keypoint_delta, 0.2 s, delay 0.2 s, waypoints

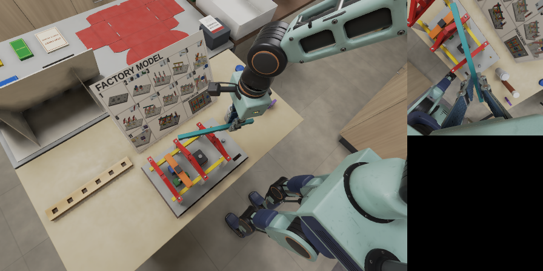R 141 509 261, 1 100 1, -28 0 96, 11. Base. Camera 741, 10 92 39, 99 -10 0

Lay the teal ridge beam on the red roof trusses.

R452500474500500510497501485 B500500500
